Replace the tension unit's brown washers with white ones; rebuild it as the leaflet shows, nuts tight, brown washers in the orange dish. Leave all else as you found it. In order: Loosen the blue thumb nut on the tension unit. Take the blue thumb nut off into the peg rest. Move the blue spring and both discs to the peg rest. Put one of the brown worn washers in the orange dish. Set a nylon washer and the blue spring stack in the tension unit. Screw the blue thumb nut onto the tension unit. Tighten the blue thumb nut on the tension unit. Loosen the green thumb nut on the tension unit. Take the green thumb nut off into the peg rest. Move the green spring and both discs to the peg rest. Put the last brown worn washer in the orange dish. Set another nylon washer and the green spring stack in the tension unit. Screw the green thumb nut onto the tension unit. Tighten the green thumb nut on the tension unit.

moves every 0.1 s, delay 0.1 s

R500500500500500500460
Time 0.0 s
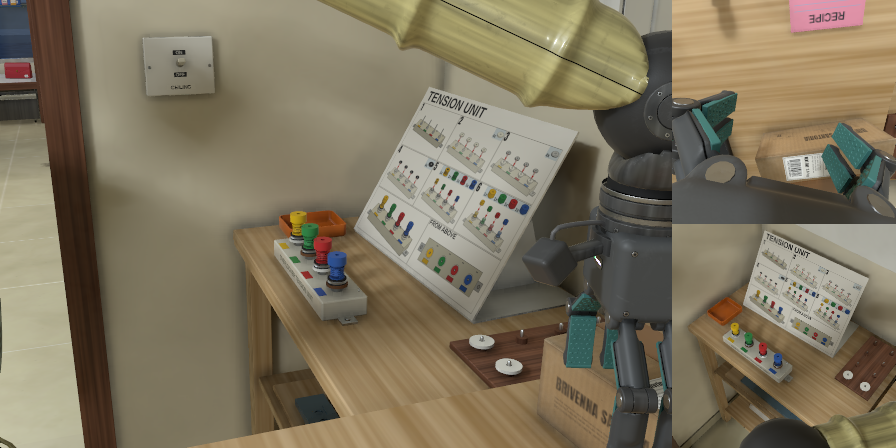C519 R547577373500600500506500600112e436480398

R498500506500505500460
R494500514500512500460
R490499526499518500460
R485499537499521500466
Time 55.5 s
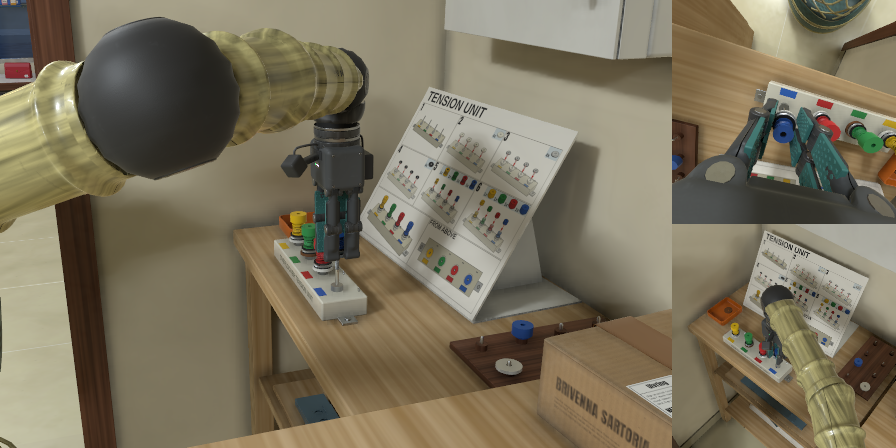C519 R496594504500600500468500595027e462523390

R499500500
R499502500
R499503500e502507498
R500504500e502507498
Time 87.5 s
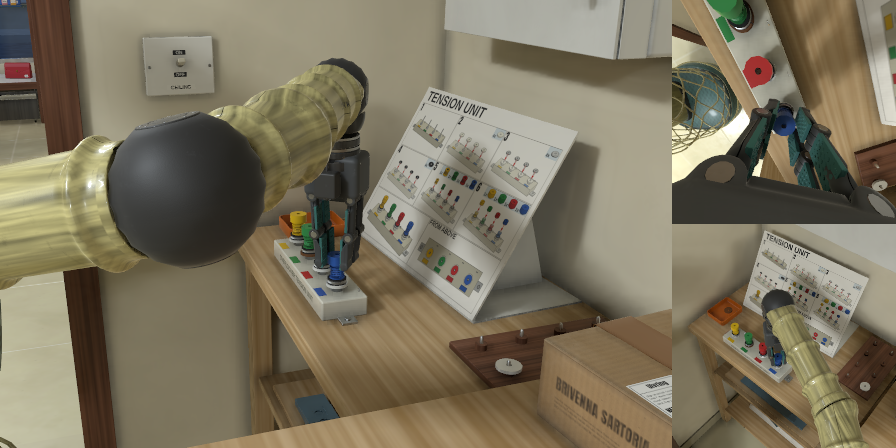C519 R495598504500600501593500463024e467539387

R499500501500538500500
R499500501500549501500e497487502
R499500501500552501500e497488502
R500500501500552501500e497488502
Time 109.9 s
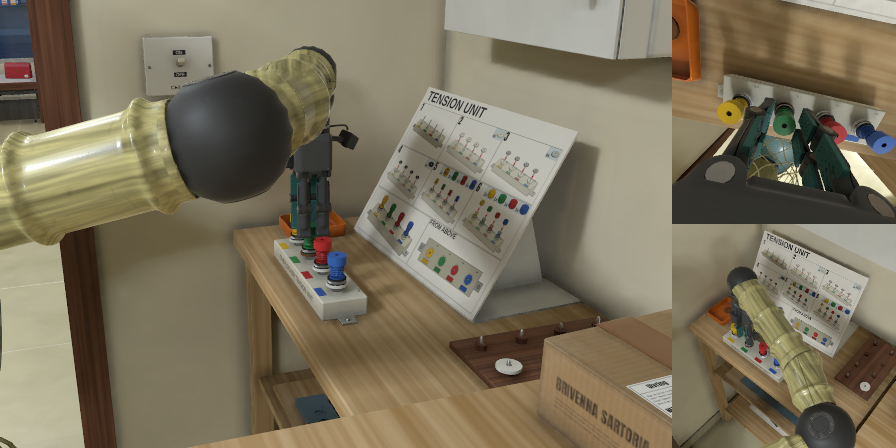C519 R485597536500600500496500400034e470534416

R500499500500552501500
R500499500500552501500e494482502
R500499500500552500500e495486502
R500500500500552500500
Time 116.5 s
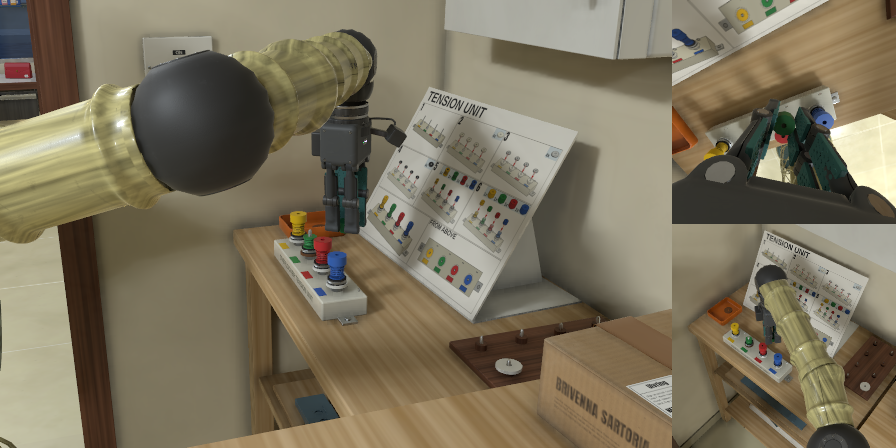C519 R505591513500600500441500420023e466529399

R533506461500552500500e493495477
R534507460500553500500e494495480
R534507461500552500500e494495481
R534507461500552500500e494495484
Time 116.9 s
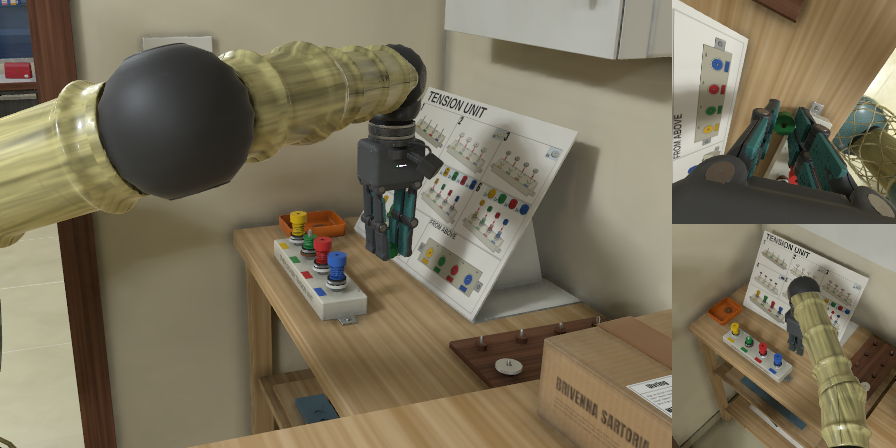C519 R518594497499600500403500477023e463527389

R534507461500552500500e494495486
R534506461500552500500e495496488
R532507463499552500500e496497491
R529510465499552500500e497498493
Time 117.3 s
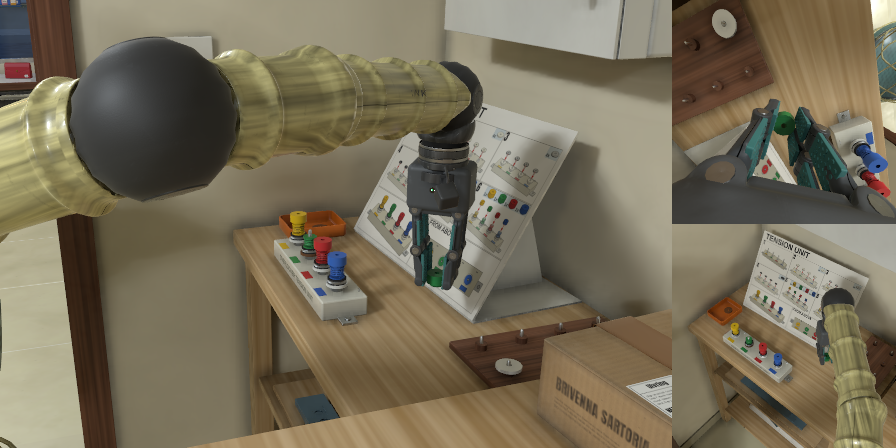C519 R532597480499600501415499553023e461525384

R523514473500548499500e498500494
R517516481500540499500e499501497
R509515490499525500500e501502501
R503512497
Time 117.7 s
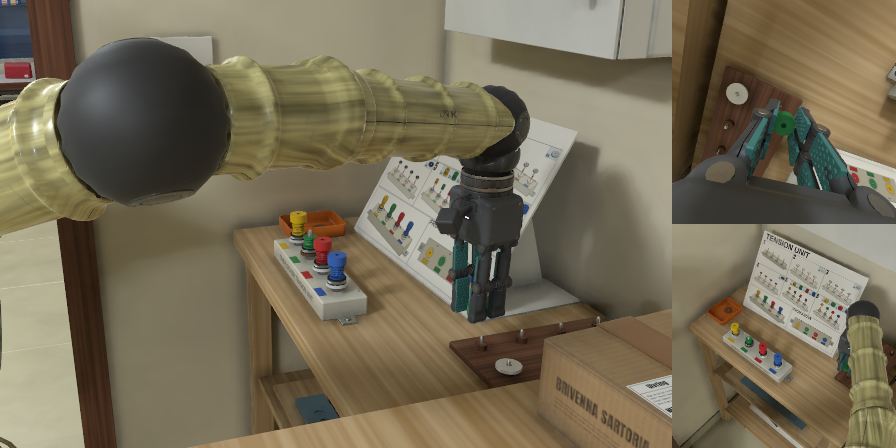C519 R542603469499600500466499594023e461526383

R500508500
hold
hold
hold
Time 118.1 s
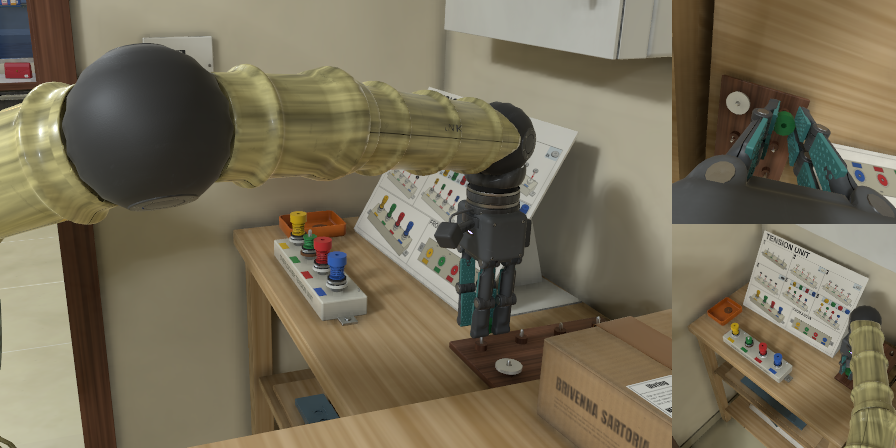C519 R542606469499600500469500595023e461527383

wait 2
R499501500
R499503500501500499500
R500504500
R500504500500500500500
R500503500
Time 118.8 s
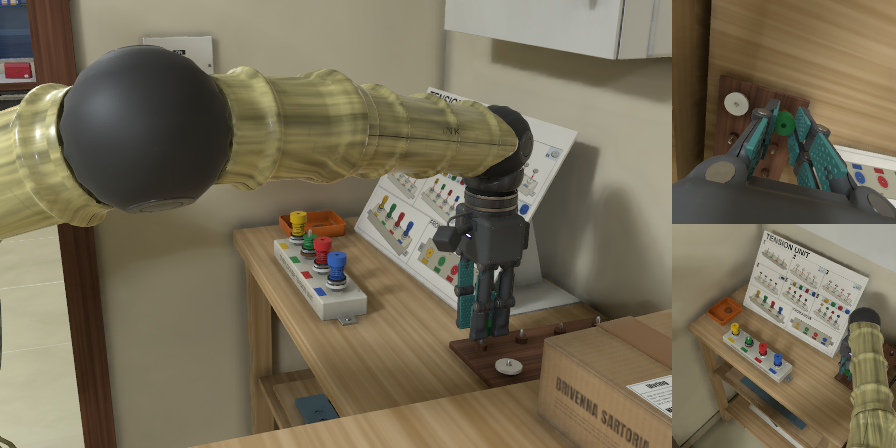C519 R542607469500600500469500595023e461527382

R500503501
R500503500
R500503500
R500503500
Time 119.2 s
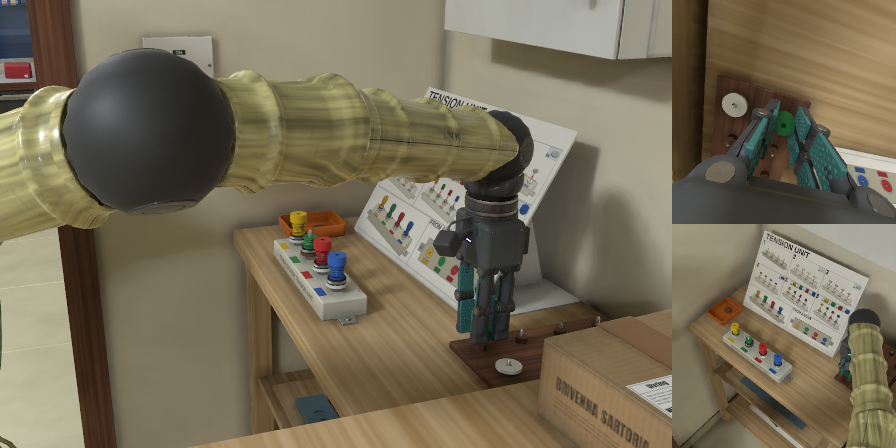C519 R542609469500600500469500595023e462528382

R499503501
R499502501
R500502500
R500502500
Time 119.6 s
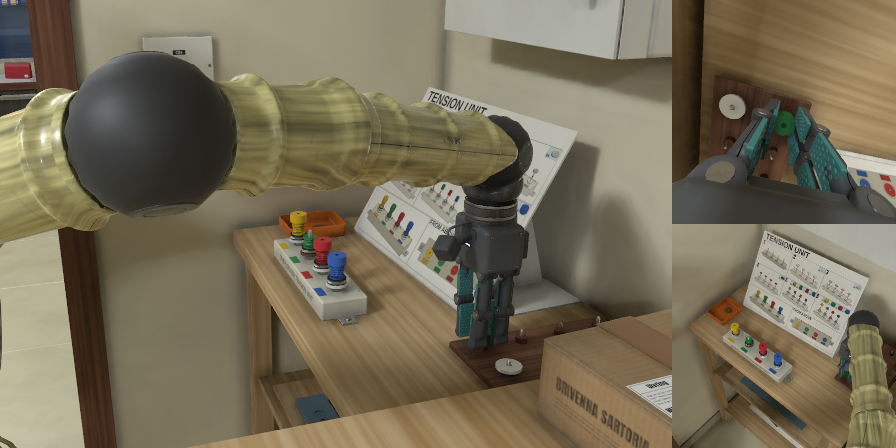C519 R542610469500600500469500595023e462528383

R500503500
R500500500
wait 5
R500500500500500500516
hold
hold
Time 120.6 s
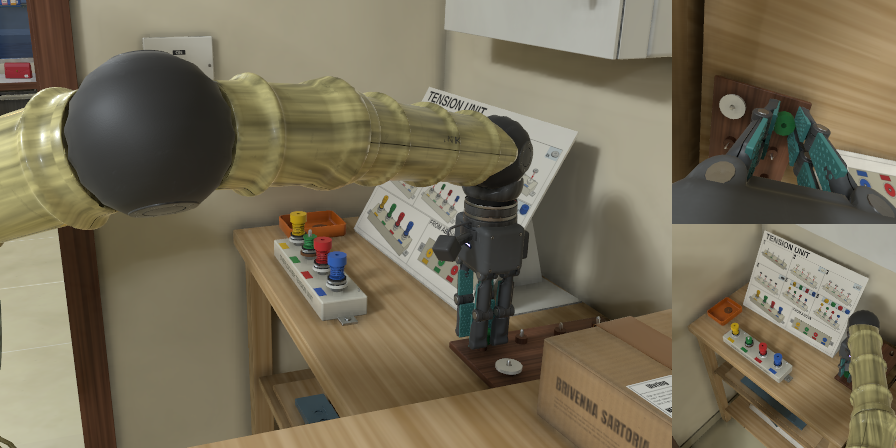C519 R542610469500600500469500595029e462528383

hold
R500495500
R500487500
R497480503
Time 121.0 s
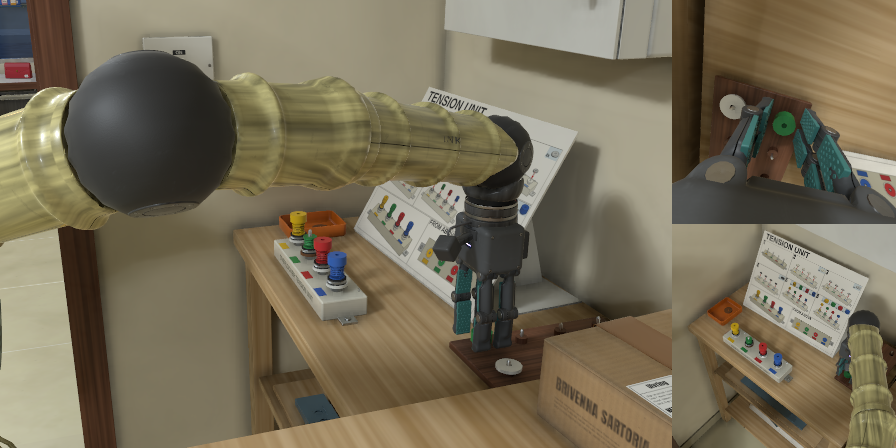C519 R542608469500600500469500595039e461526383

R493478509
R485480518e497488505
R476483528e498488508
R470487535e498487513
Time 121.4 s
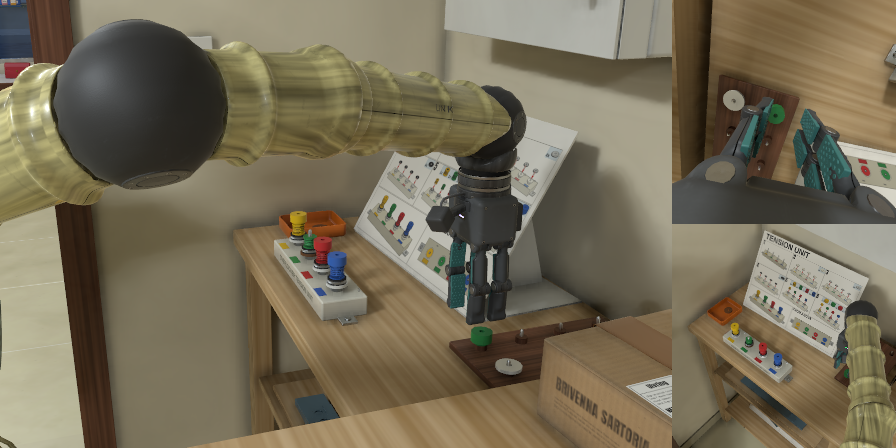C519 R537600474500600500469500595039e460521385

R467490539e499487516
R465492541e499487518
R466492541e499487520
R466492540e499488521
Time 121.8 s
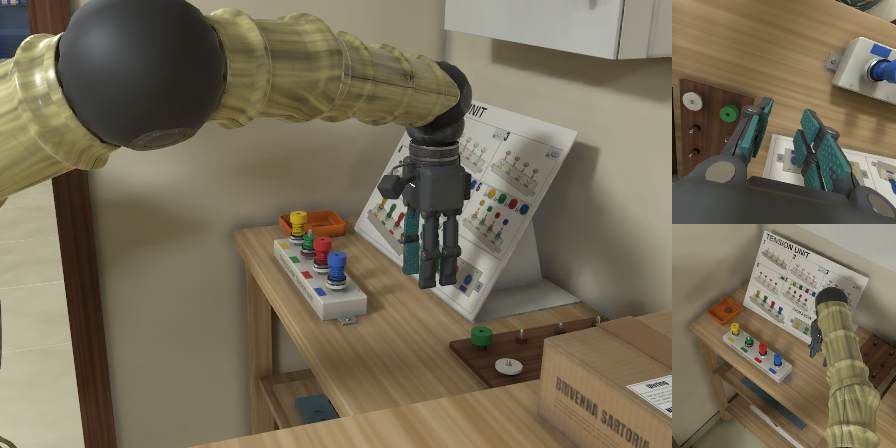C519 R523595491500600500469500595039e459515393

R465492540e500489522
R465492540e499489523
R466491540e499489525
R465492541e499490527
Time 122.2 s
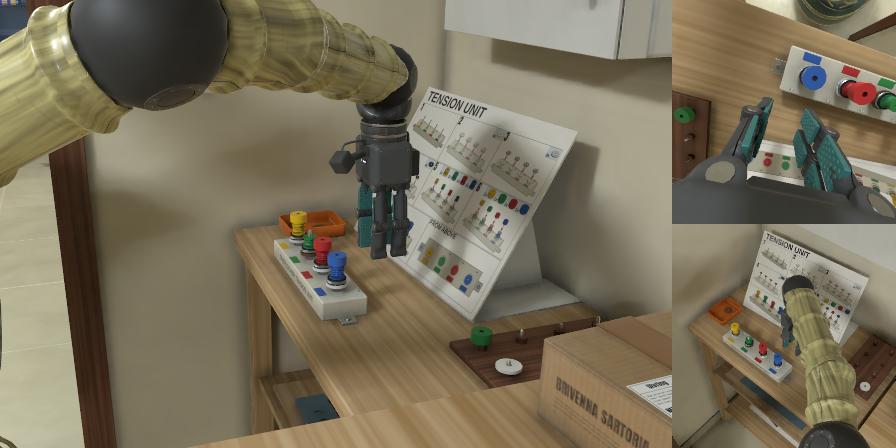C519 R508592509500600500469500595039e459509403

R466493541e498490528
R467494539e497491528
R469495536e497492527
R473499531e499495524
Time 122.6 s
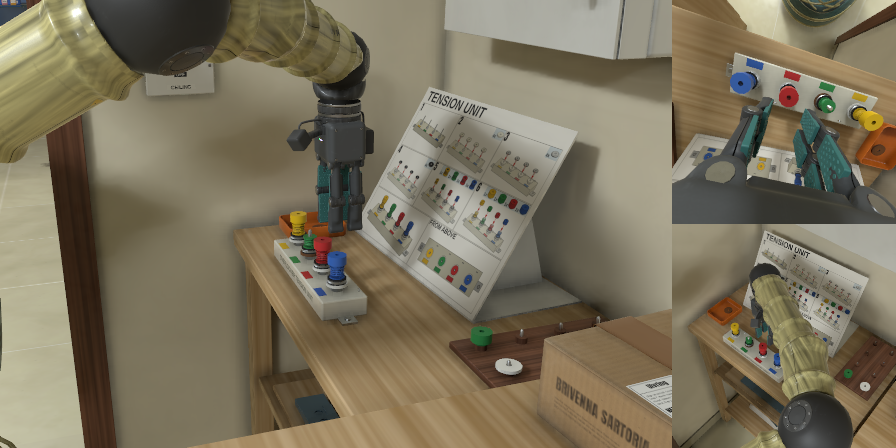C519 R493589526500600500469500595039e457505416

R479505524e500499519
R487510515
R494512507
R499509502
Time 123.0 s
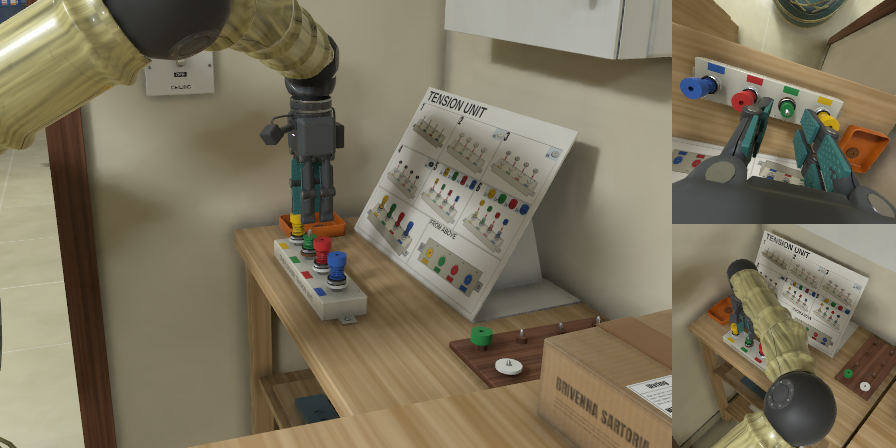C519 R485592536500600500469500595039e458505422

R500505500
hold
hold
hold
R499507500
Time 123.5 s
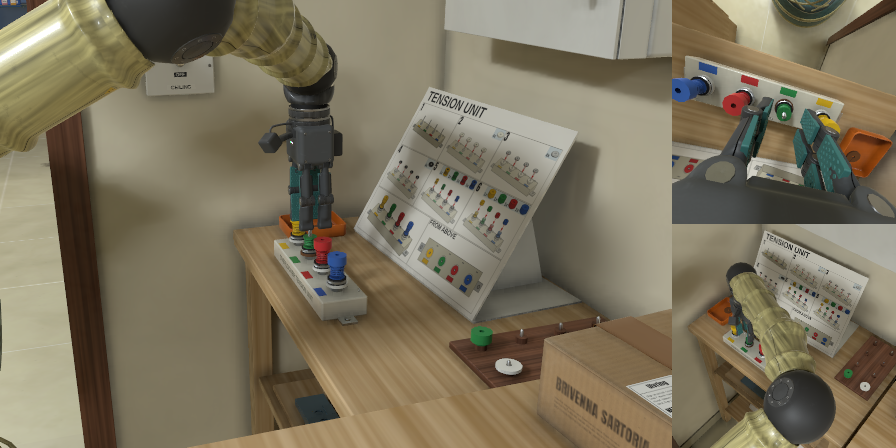C519 R485593536500600500469500595039e458506423

R499516500
R499521500e506510501
R500521500e507512500
R500517500
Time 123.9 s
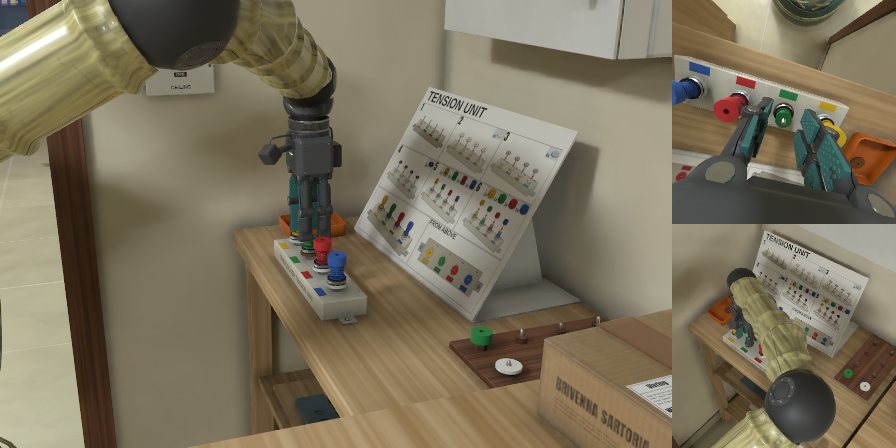C519 R485600536500600500469500595039e460509423

R499512500
hold
R500501500
R500500500500500500481
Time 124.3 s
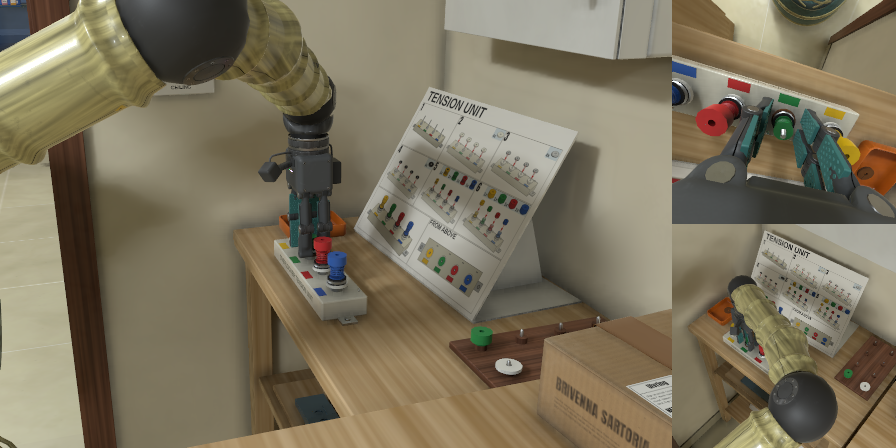C519 R485605536500600500469500595039e461510424

hold
hold
hold
hold
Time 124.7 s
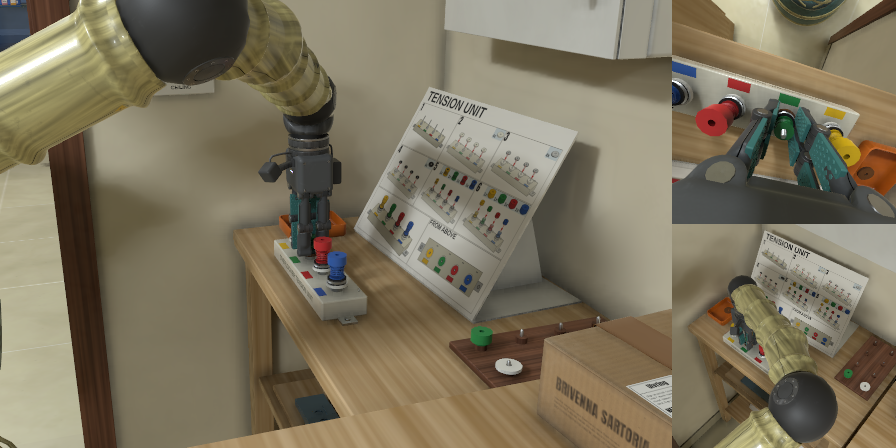C519 R485605535500600500469500595024e461510424

hold
R500491500
R500481500
R500472500e495490496
R501470499e495491494
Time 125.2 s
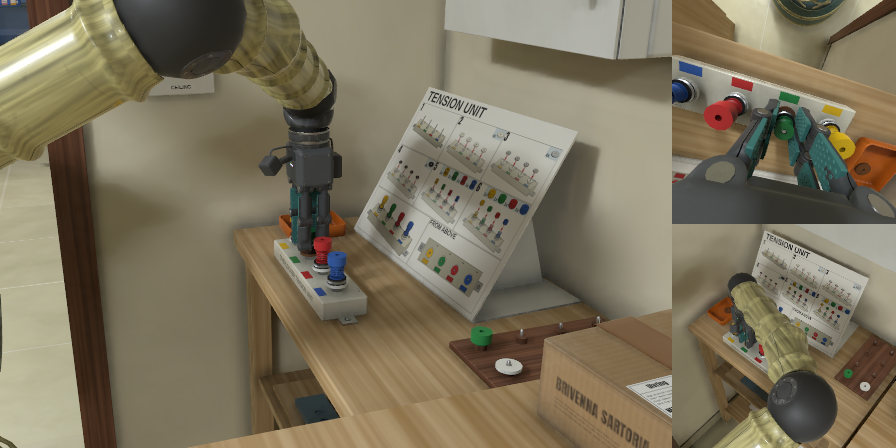C519 R485599535500600500469500595024e459507423

R506475492
R512482483
R521491472
R528498464e502506469
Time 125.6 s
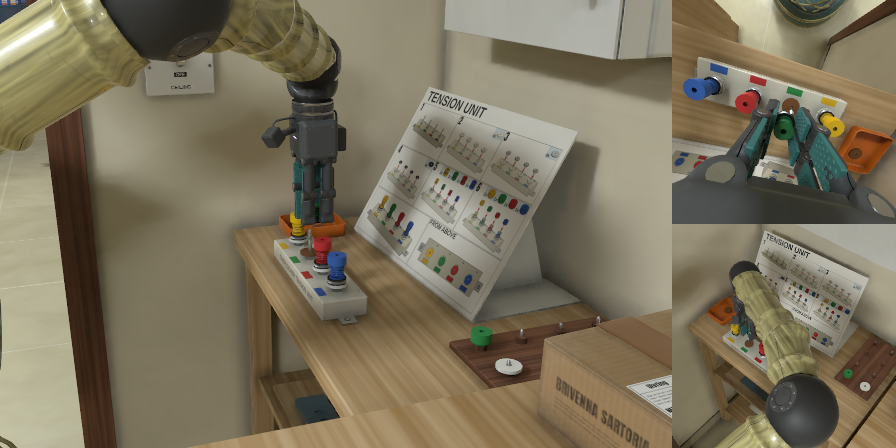C519 R489590530500600500469500595024e457505416

R532503459e503510466
R532506457e501510467
R532506457e500509469
R532504457e500509470
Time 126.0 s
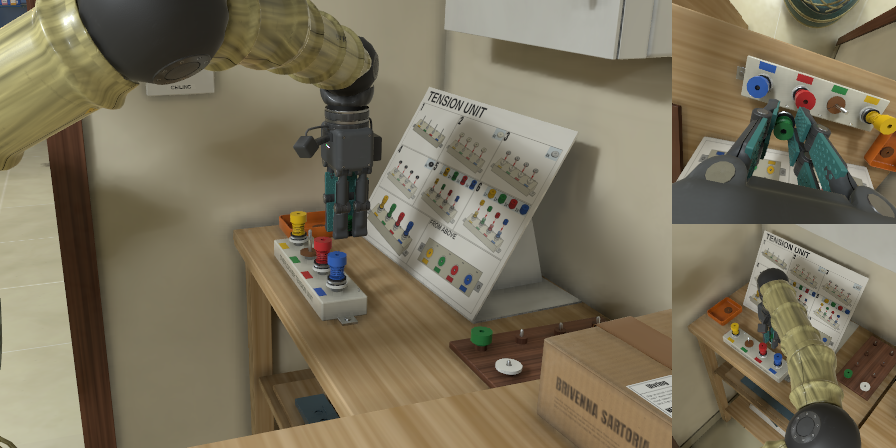C519 R502591512499600500469499595024e458509401

R533505457e499509472
R532506458e499511474
R532506458e499511475
R533505457e498510476
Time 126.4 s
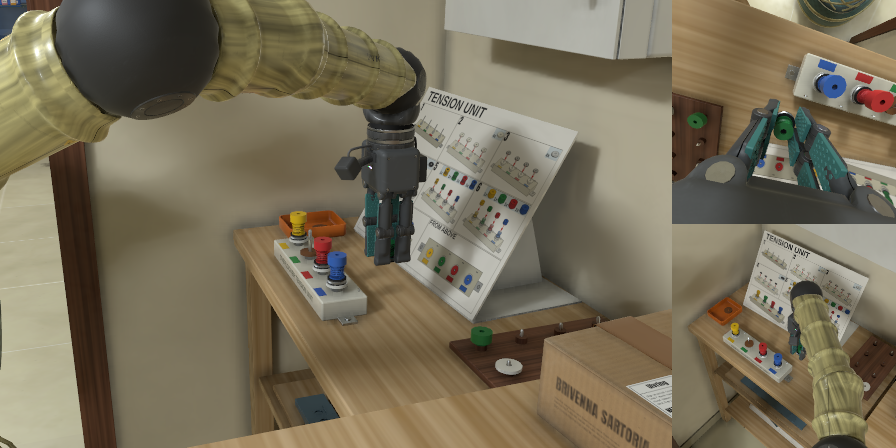C519 R517594494499600501469499595024e458514389

R532505457e498510478
R532506458e499512480
R532505458e499512481
R532506458e499511484
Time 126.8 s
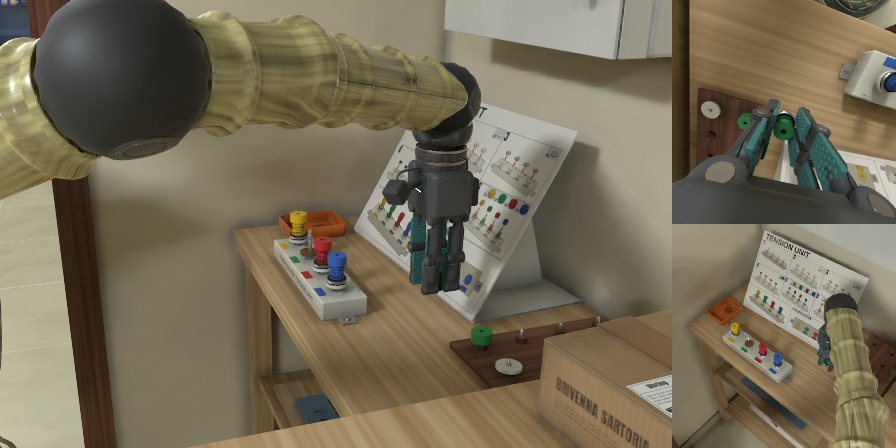C519 R531596475499600501468499595024e458519380

R531507459e499511486
R528509463e500512488
R523512471e501512491
R516515479e502511494
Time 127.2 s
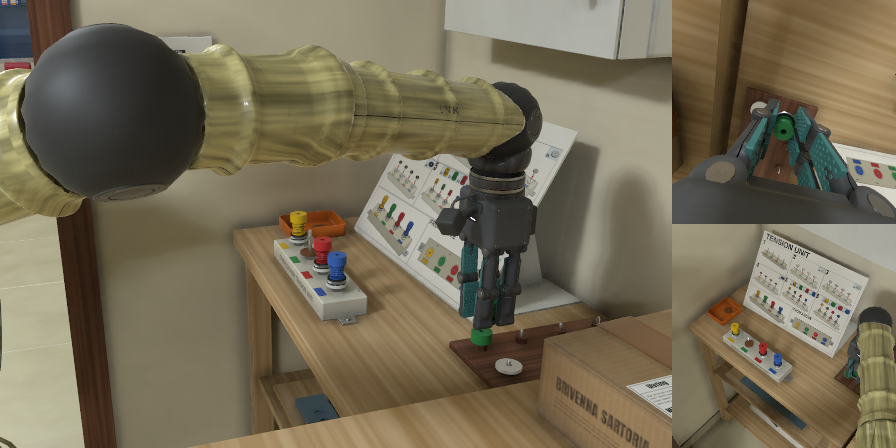C519 R545601456499600501469499595024e458525375

R508516490e502509497
R503512497e502507498
R500507500e501503499
hold
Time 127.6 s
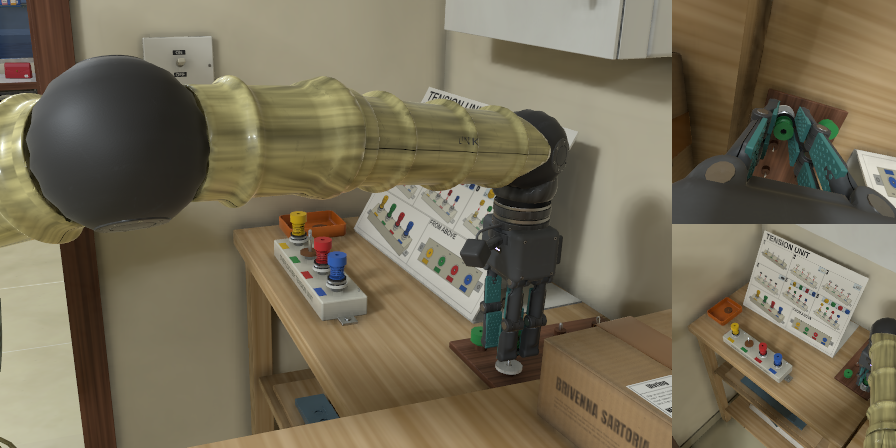C519 R547606453500600500469500595024e459528374

hold
hold
R500501501
R500503501
R500505501
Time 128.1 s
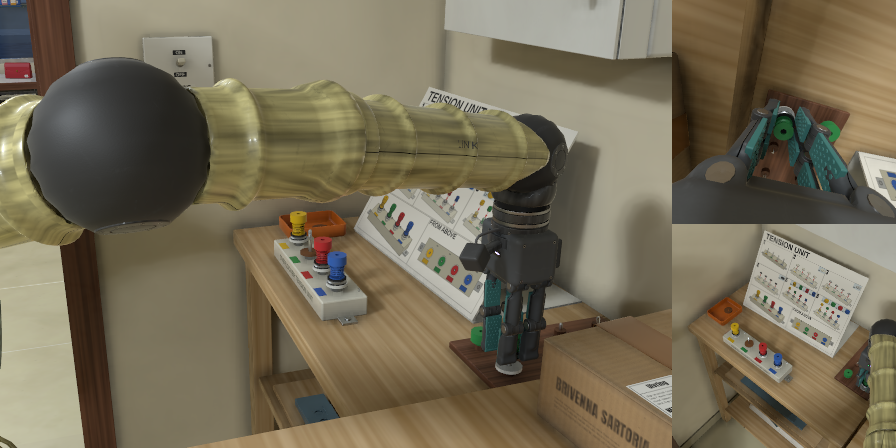C519 R547607453500600500469500595024e459528374

R500505501
R500504501
R500503501
R500502500
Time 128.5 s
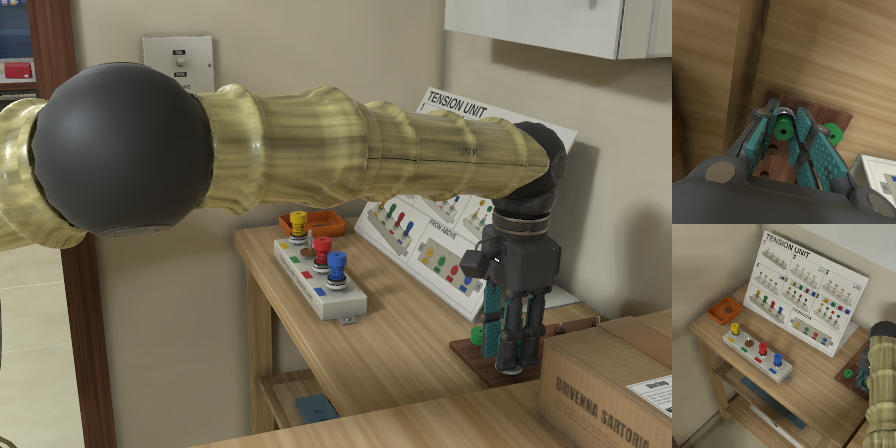C519 R547609453500600500469500595024e459529375

R499502500
R499502500
R500502500
hold
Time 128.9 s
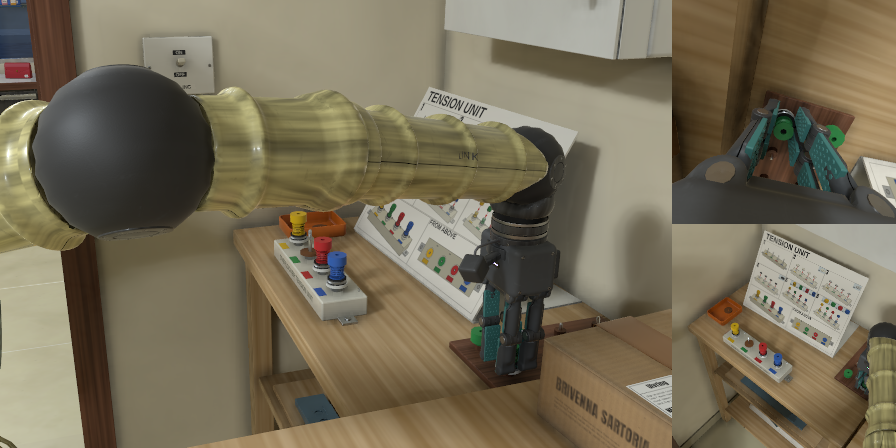C519 R547610453500600500469500595024e459529374

R500502500
R500503501
R500500500
hold
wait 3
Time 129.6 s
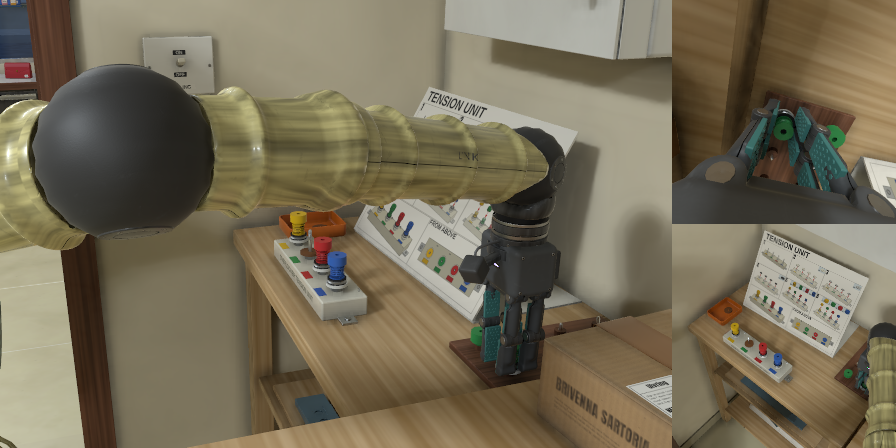C519 R547610453500600500469500595024e459529374

hold
R500500501500500500515
hold
hold
hold
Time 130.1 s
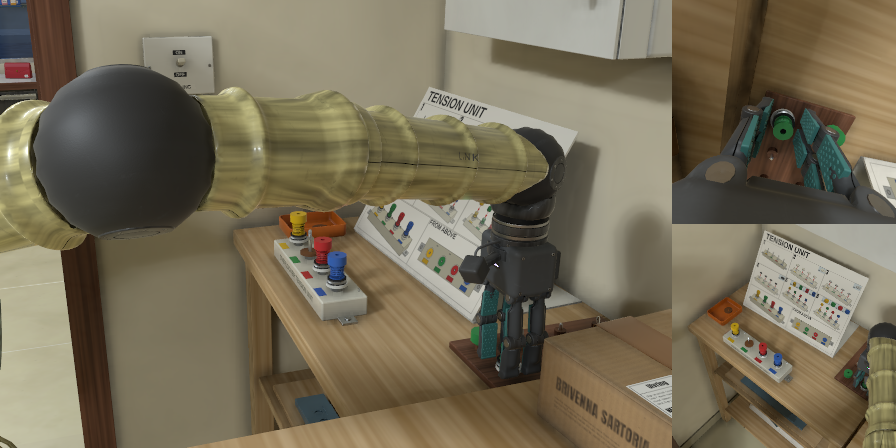C519 R547610453500600500469500595039e459529375

R500497500
R500490500
R499483500
R499477501
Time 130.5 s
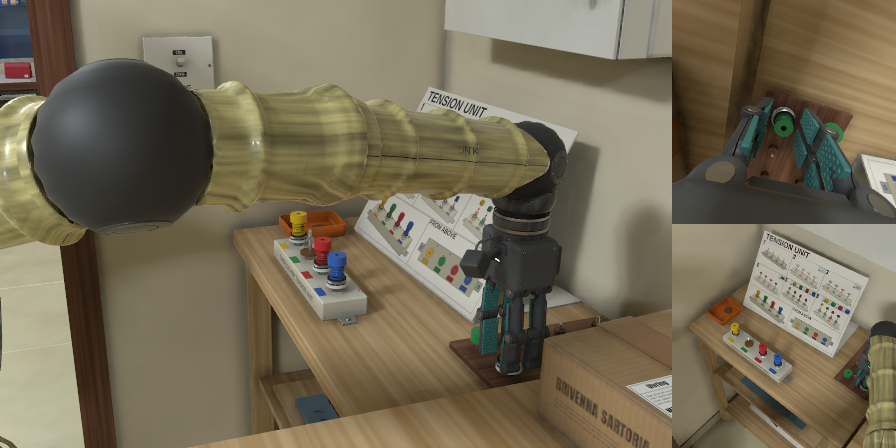C519 R547606453500600500469500595039e458527375

R497476504e497491501
R491478513
R483484522
R476488532
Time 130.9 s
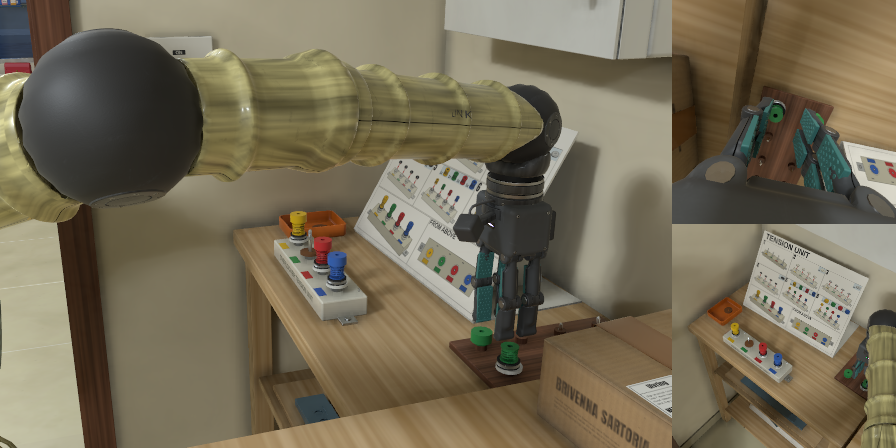C519 R543597458500600500469500595039e457522376

R471492538e499488512
R470495540e501491513
R469496540e501491515
R469496541e501489517
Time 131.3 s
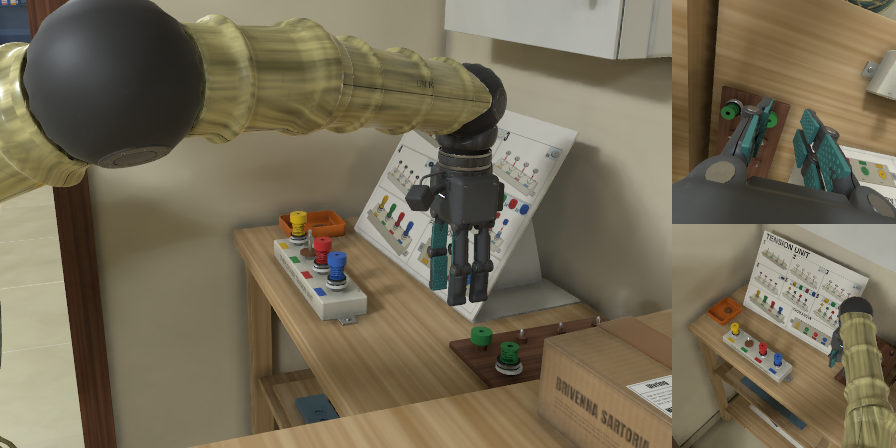C519 R530594475500600500469500595039e457517382

R469496541e501490519
R469496542e502490521
R469496541e502491522
R469495541e501490523
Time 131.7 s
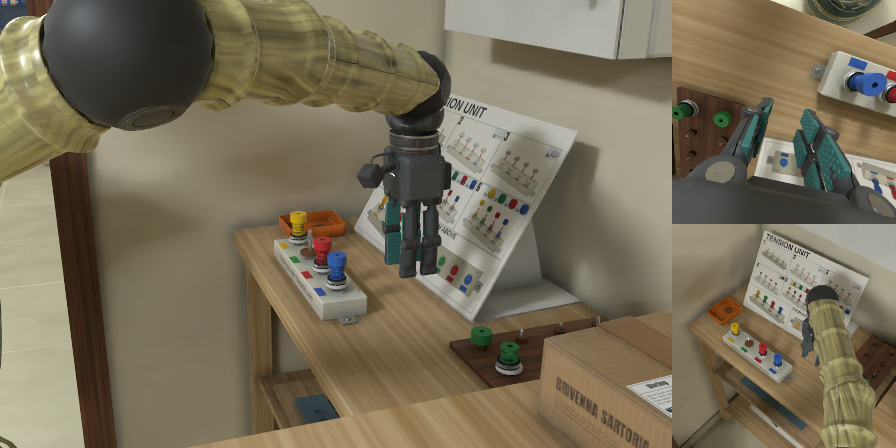C519 R515592496500600500469500595039e458512391

R468496541e501491525
R469497541e501492526
R469497541e501493527
R469496541e500492528
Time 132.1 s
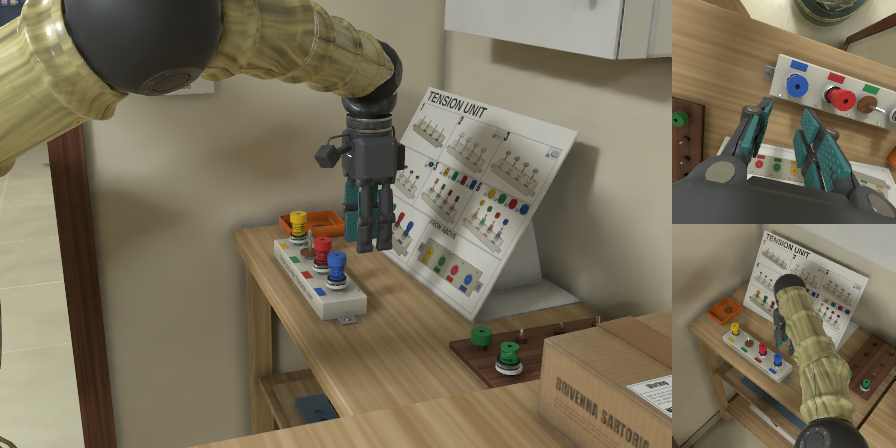C519 R503591512500600500469500595039e458508403

R469496540e499491529
R470497539e499493529
R472499537e499495528
R476503531e500498525
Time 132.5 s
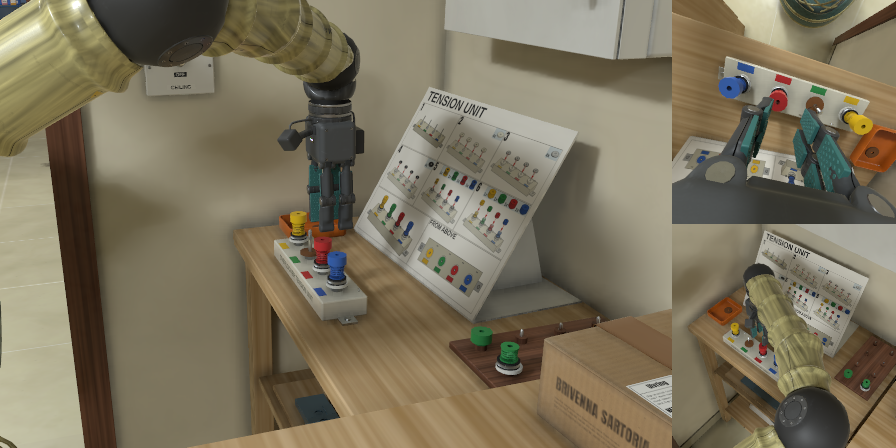C519 R490590529500600500469500595039e457505416

R482508524
R489516514
R495522506
R499526501e507513502
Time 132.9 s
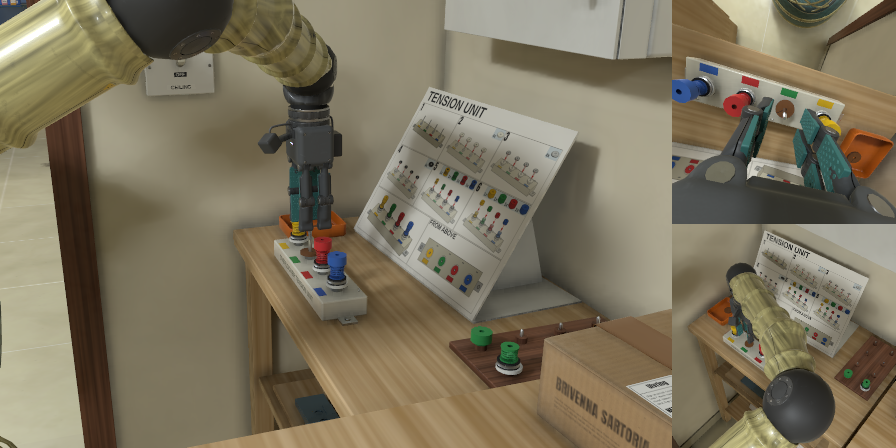C519 R485596536500600500469500595039e458506423

R500526500e507514501
R500521500e505510502
R500513501
R499506500
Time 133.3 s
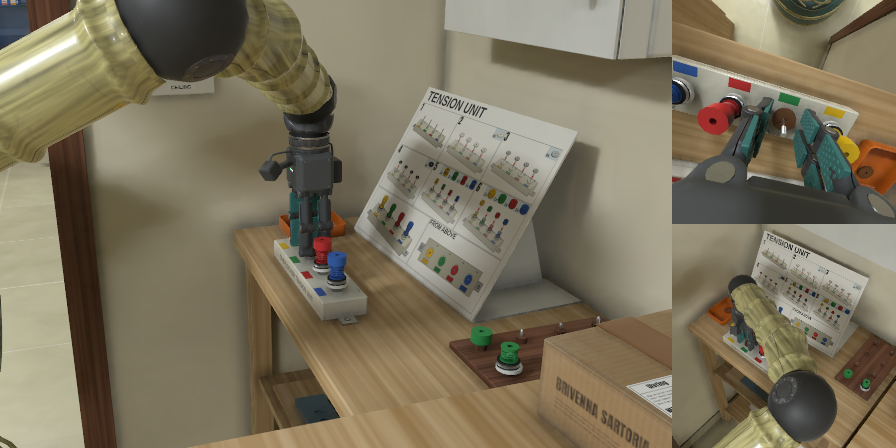C519 R485605536500600500469500595039e460510424

hold
hold
R500500500500500500486
hold
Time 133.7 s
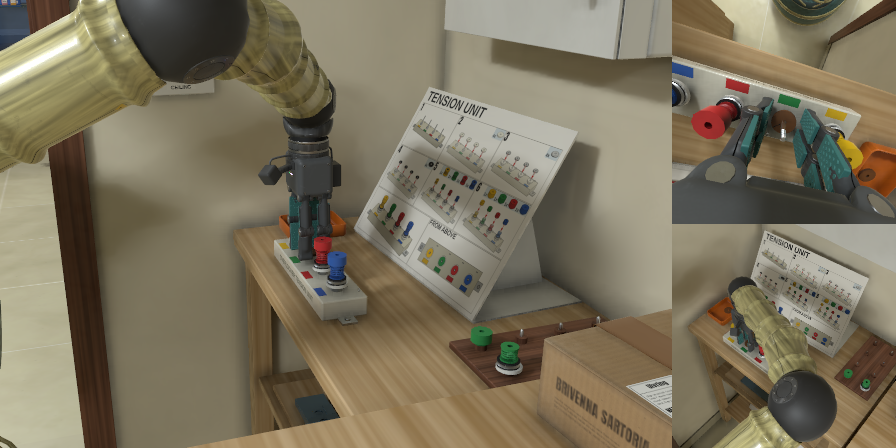C519 R485606536500600500469500595031e461510424

hold
hold
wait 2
R500491500
R500481500
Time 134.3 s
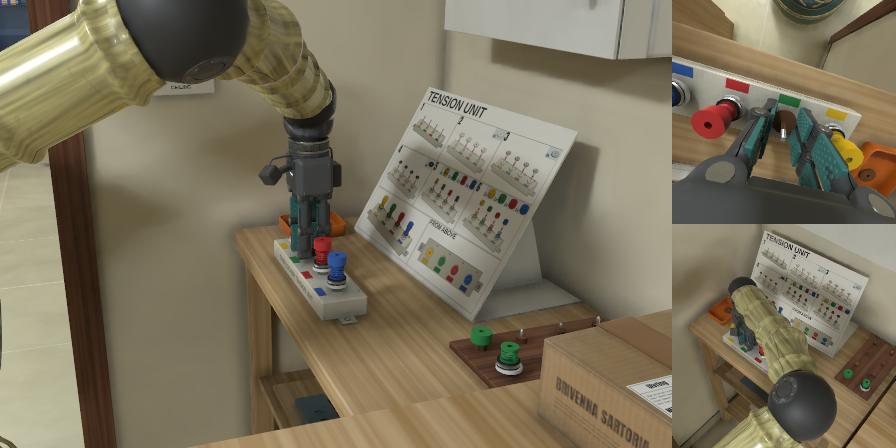C519 R485606536500600500469500595027e460510424

R500472500e495490496
R500467501e494489496
R499470508e494489503
R498478517e496493513
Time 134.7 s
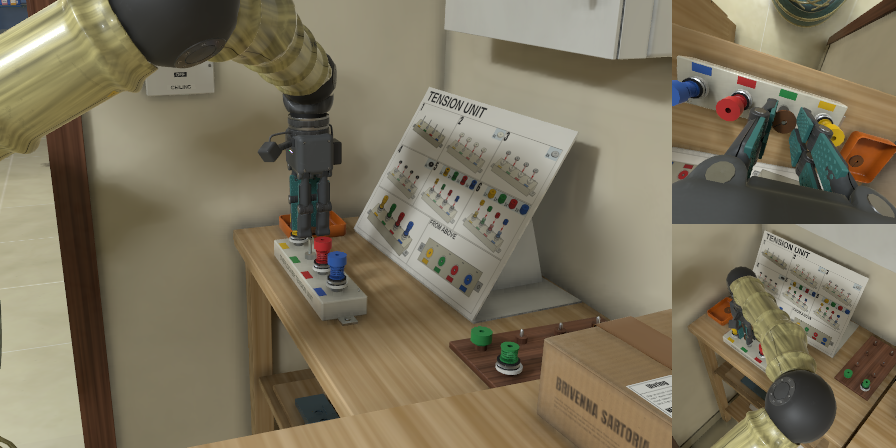C519 R485593536500600500469500595027e458505423

R497489531e498499527
R496498542e499505539
R495505549500499500500e499509546
R495508551e499512549
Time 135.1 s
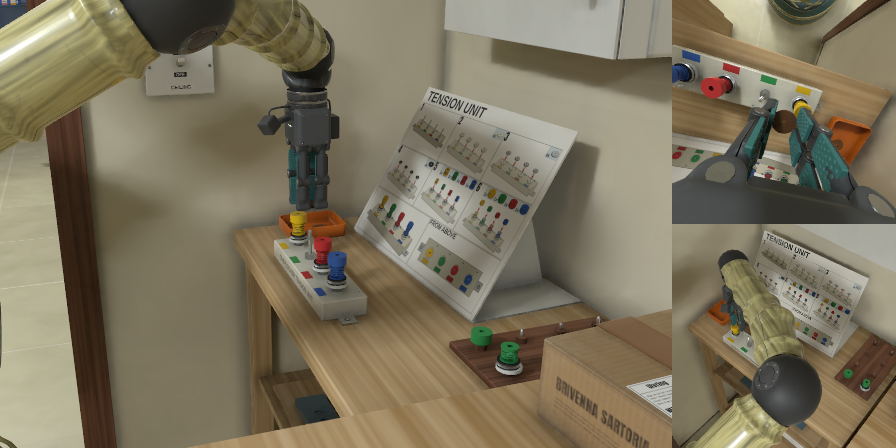C519 R484589551500600500468500595027e457506439

R495509552e497513550
R495510552e495515549
R495512549e494517547
R495515544e494518542
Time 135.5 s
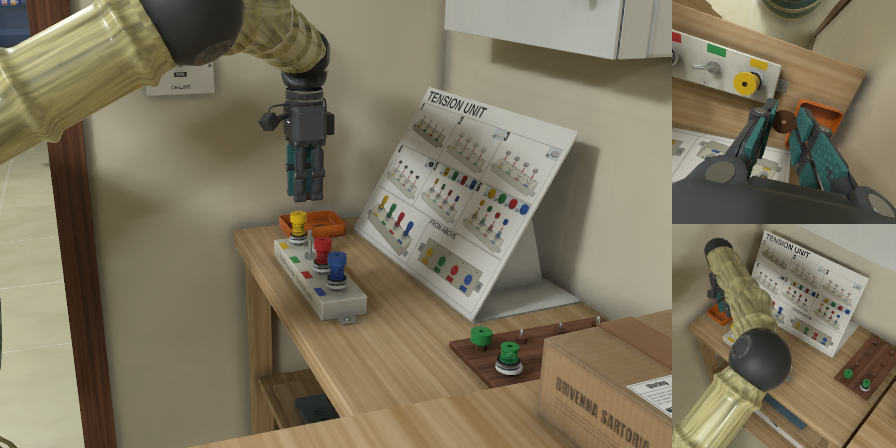C519 R482593573499600500468500595027e455513461

R497520532e499521530
R498522520e507528516
R500519510e508524506
R501514503e505513501
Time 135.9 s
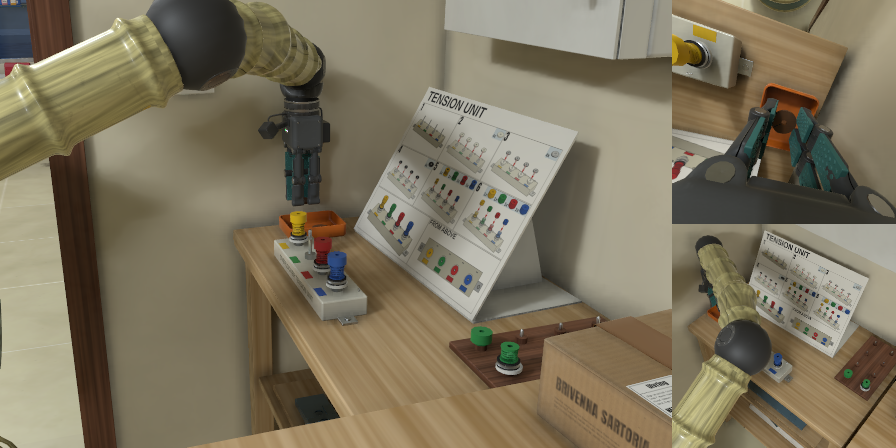C519 R480602586499600499468500595027e456523470

R499507500
hold
hold
hold
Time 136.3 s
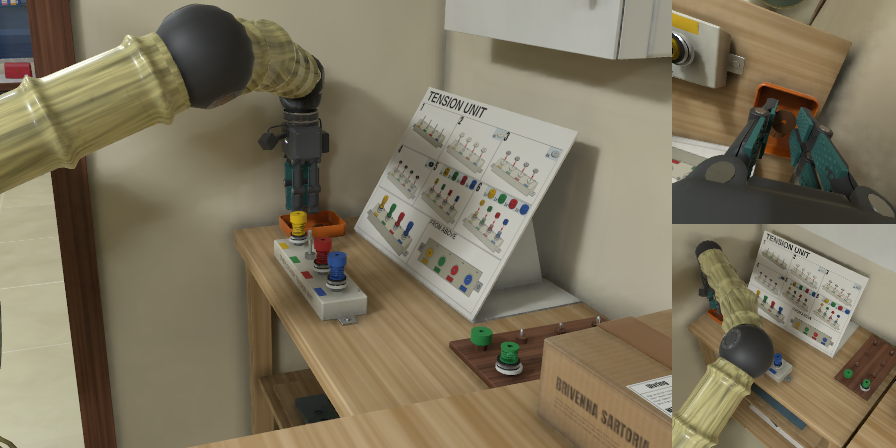C519 R480605586500600500468500595027e457524470

R499506499
R498512499
R499516499
R500516500
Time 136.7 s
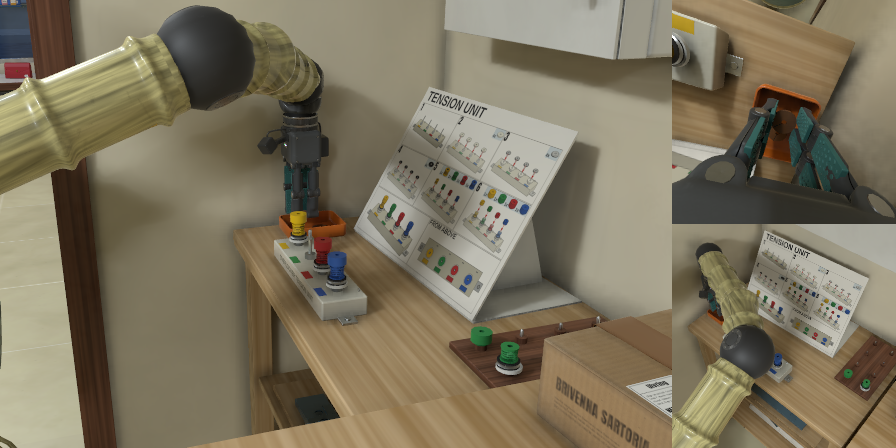C519 R480609586500600500468500595027e457526470

R500513500
R500509500
hold
R499501500
